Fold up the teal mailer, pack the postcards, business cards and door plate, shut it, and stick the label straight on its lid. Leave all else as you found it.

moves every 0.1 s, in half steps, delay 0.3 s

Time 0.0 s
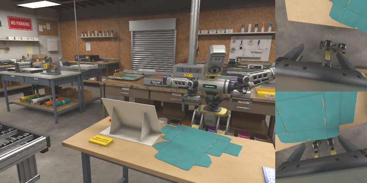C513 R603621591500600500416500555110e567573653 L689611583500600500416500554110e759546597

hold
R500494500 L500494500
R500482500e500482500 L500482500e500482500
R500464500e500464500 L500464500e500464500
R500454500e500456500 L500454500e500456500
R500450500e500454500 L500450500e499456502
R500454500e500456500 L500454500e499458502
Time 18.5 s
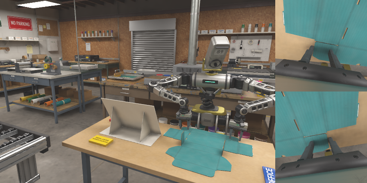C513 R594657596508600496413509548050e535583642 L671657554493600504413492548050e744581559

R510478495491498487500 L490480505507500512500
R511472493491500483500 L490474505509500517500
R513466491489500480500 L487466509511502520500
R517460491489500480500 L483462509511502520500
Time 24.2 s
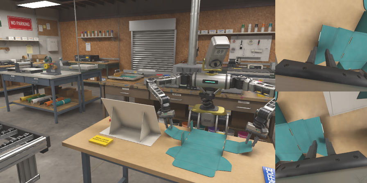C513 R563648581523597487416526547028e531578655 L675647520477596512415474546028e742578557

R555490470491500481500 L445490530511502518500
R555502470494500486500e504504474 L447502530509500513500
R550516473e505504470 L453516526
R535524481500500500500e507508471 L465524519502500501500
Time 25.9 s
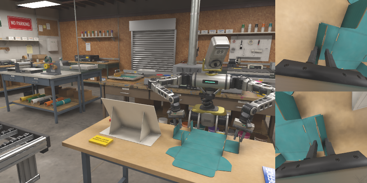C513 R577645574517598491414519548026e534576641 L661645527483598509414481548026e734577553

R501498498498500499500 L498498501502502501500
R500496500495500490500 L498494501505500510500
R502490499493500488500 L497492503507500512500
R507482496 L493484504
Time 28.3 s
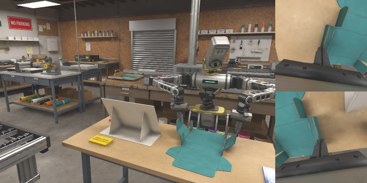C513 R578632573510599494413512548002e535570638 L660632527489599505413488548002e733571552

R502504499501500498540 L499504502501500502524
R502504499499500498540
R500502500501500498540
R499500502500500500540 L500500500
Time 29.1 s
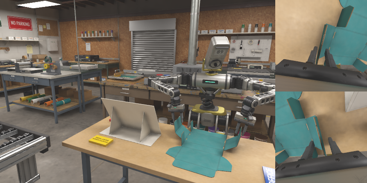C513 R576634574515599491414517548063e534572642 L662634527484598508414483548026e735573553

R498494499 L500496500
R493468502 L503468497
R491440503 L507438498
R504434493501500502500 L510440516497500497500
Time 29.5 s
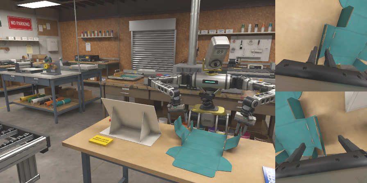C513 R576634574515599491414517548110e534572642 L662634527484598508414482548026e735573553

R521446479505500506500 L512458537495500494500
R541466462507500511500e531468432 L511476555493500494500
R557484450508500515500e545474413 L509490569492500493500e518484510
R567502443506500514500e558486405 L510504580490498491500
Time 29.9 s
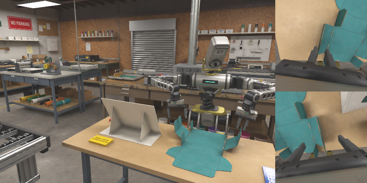C513 R575624574514599492414516548110e534568642 L663624528485599507414484548026e737570554

R572516440507500512500 L508510586492498491500
R573524436505500510500 L507516590494500492500
R573530436 L507520588496500493500
R572538440501500502500 L507528581497500495500
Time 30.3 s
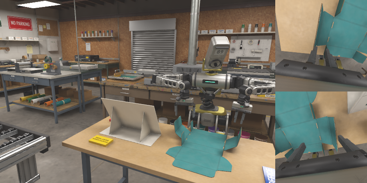C513 R587620564505600497413506549110e543563624 L666622542491600500413492548026e741567556

R567546445 L505538573499500498500
R557558455 L503552561499500498500e483516489
R542570463 L500558550
R526584476 L498536529
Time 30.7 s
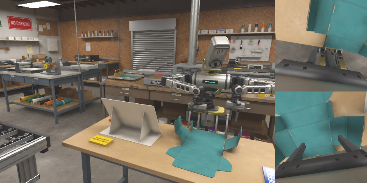C513 R603626550500600501413499549110e560566607 L667626561496600496412499548026e741568556

R514586489
R503556497
L500500500
R500502500
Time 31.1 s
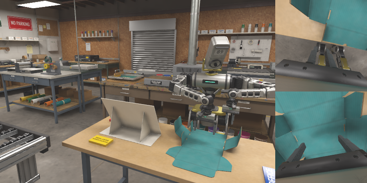C513 R613641542499600501413499549110e573574600 L667636572497600495412500548026e737572554

hold
R500504500 L500502500500502500474
R501522498 L500512500
R501540498 L501524498
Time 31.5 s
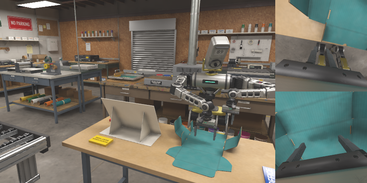C513 R614648542500600501413499549110e574578599 L667636572497600495412500548026e737572554

R502540501 L501530498
R500530500 L502530499
R500524500 L502530499
R500522500 L501528498
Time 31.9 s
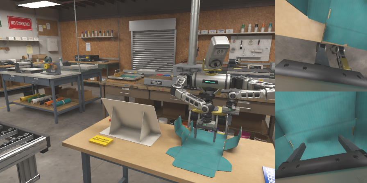C513 R614653541500600501413499549110e575581599 L667639572497600495413500549000e737573554

R500520500 L496516493
R500526500 L492506485
L489496480
L489490480
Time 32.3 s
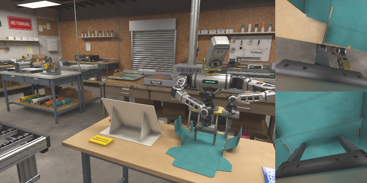C513 R614657541500600500413500549109e576583599 L668646572497600495413500549000e737577554

L488486478498500501500
L484482470495500503500
L480480463495498503500
L478480460493498504500
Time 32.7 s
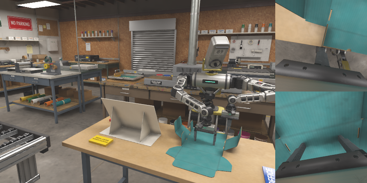C513 R614657541500600500413500549109e576583599 L666645569497600495413500549000e736576554

R499504498500500500500 L501502498500500500500
hold
L503506505
hold
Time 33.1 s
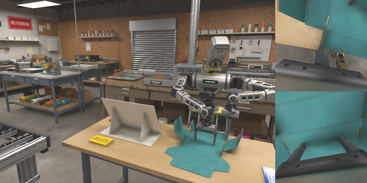C513 R614657541500600500413500549110e577583599 L663641563495600492412500548000e735574553

hold
R500508500 L508506507502506499500
R500512500 L517512513505512497500
R500516500 L520518510
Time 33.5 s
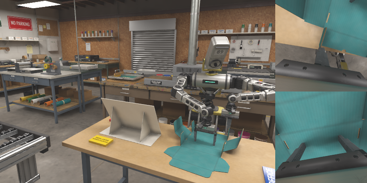C513 R614657540500600500413500549110e576583599 L664642565496600493413500549000e735575553

R500520500 L514522502
L507516498502502501500
L502508499
L501502498
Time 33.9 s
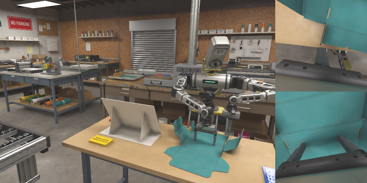C513 R614657540500600500413500549110e577583599 L667644567497600495415500553000e737576554

hold
hold
hold
hold
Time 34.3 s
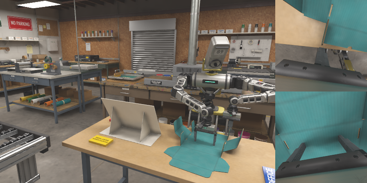C513 R614657540500600500413500549110e577583599 L668646567497600496416499554000e739577555

L497502495
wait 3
R500524500 L499502496
R500528500 L500502492
L499502489
L495502488
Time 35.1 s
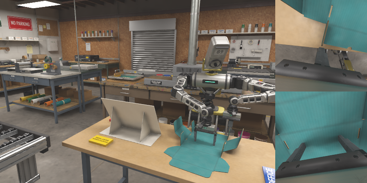C513 R614657540500600500413500549110e577583599 L667646567497600496416499554000e738577555

L492498485498500499500
L489490482
L486486477498500501500
L483482472497500503500
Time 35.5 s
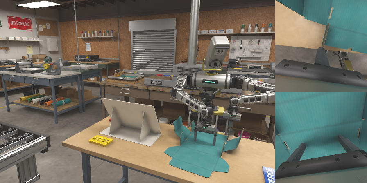C513 R614657540500600499413500549110e577583599 L667647565497600496416499554000e738577555

L479480465494500505500
L475480459493498504500
L472486454493498504500
L471490452492500506500
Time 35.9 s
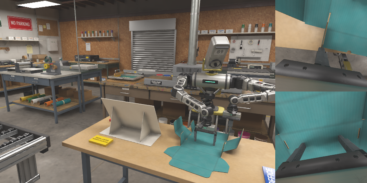C513 R614657540500600499413500549110e577584599 L665643562496600495416500554000e737575554

L471496452492500506500
L472504454493500504500
L472510454494500505500
L475516457494500505500e479500494
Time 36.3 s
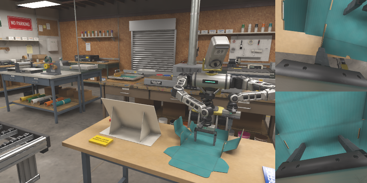C513 R614657540500600499413500550110e577584599 L660639555493599490416500554000e734574553

L477516464495500503500
L482516470495500503500
L488516478
L497512491
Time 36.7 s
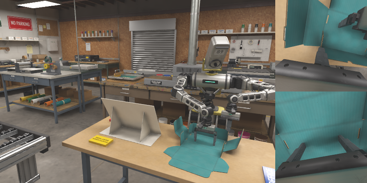C513 R614657540500600499413500550110e577584599 L654639546490598485416500554000e731573551

L511500512502500499500
R501522502502500499500 L525488535
R498492501502504501500 L535480550505500497500
R496454499502508501500 L536478555507500496500
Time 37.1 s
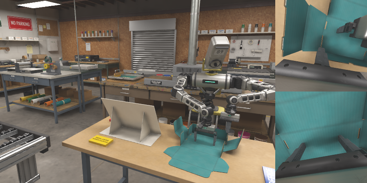C513 R614657540500600499413500550110e577584599 L652639542489598483416500554000e729573551

R497414495502508501500 L520464539506500495500
R501406498 L501454519505500497500
R498442499500500500500 L494468505
R498482499
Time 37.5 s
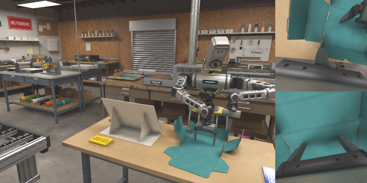C513 R614653540499600500415499552110e576581599 L658636552491599487416500554000e735572553

L498500499501500498500
L500502500
hold
hold
